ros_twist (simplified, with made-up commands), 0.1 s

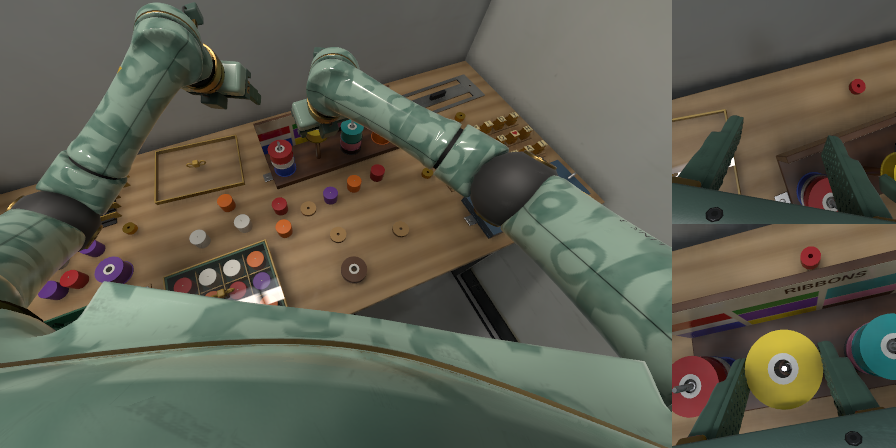R 571 117 117, 42 26 -87, 51 -86 -1, 55. L 572 278 181, 57 -1 -82, 1 -100 1, 65. Base. Camera 122 9 568, 43 6 -90, 14 -99 0

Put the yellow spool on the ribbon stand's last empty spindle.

right_twist: {linear: {x: -0.001, y: -0.002, z: -0.136}, angular: {x: 0.00, y: 0.00, z: 0.00}}
right_gripper: {position: 0.047}
left_twist: {linear: {x: 0.000, y: 0.000, z: 0.000}, angular: {x: 0.00, y: 0.00, z: 0.00}}
left_gripper: {position: 0.065}
cmd_vel: {linear: {x: 0.000, y: 0.000}, angular: {z: 0.00}}
